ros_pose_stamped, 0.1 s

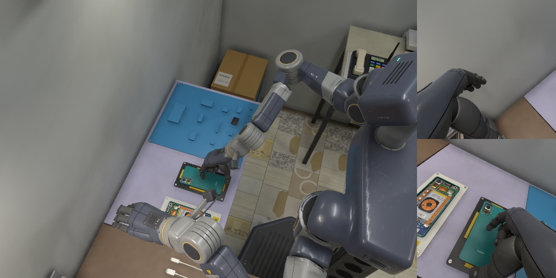R 418 62 868, -19 25 -95, 97 17 -15, 48, tips 15 3 125, 15 90 125, 7 44 74, -10 40 66, -21 39 60. L 453 390 1157, 26 0 -97, -97 0 -26, 96, tips 15 12 123, 21 -106 124, 4 -106 125, -12 -107 122, -28 -104 102. Base. Camera 195 613 2029, 23 -50 -84, -88 -48 4
right_pose: {position: {x: 0.4183, y: 0.0617, z: 0.8684}, orientation: {x: -0.642, y: -0.750, z: -0.033, w: 0.154}}
right_gripper: {position: 0.0485}
right_thumb: {thumb_x: 0.0153, thumb_y: 0.0034, thumb_z: 0.1246}
right_index: {index_x: 0.0153, index_y: 0.0899, index_z: 0.1253}
right_middle: {middle_x: 0.0066, middle_y: 0.0438, middle_z: 0.0744}
right_ring: {ring_x: -0.0099, ring_y: 0.0400, ring_z: 0.0660}
right_little: {little_x: -0.0214, little_y: 0.0391, little_z: 0.0596}
left_pose: {position: {x: 0.4525, y: 0.3899, z: 1.1573}, orientation: {x: -0.700, y: 0.702, z: -0.092, w: 0.092}}
left_gripper: {position: 0.0960}
left_thumb: {thumb_x: 0.0151, thumb_y: 0.0120, thumb_z: 0.1231}
left_index: {index_x: 0.0211, index_y: -0.1057, index_z: 0.1242}
left_middle: {middle_x: 0.0040, middle_y: -0.1062, middle_z: 0.1253}
left_ring: {ring_x: -0.0125, ring_y: -0.1069, ring_z: 0.1215}
left_little: {little_x: -0.0281, little_y: -0.1044, little_z: 0.1022}
base: {forward: 0.0000, left: 0.0000, turn_left: 0.000}

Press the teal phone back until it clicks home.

right_pose: {position: {x: 0.4178, y: 0.0621, z: 0.8574}, orientation: {x: -0.642, y: -0.750, z: -0.032, w: 0.154}}
right_gripper: {position: 0.0487}
right_thumb: {thumb_x: 0.0154, thumb_y: 0.0034, thumb_z: 0.1246}
right_index: {index_x: 0.0153, index_y: 0.0901, index_z: 0.1253}
right_middle: {middle_x: 0.0066, middle_y: 0.0438, middle_z: 0.0745}
right_ring: {ring_x: -0.0098, ring_y: 0.0401, ring_z: 0.0666}
right_little: {little_x: -0.0211, little_y: 0.0384, little_z: 0.0596}
left_pose: {position: {x: 0.4526, y: 0.3899, z: 1.1573}, orientation: {x: -0.700, y: 0.702, z: -0.092, w: 0.092}}
base: {forward: 0.0001, left: 0.0001, turn_left: 0.000}
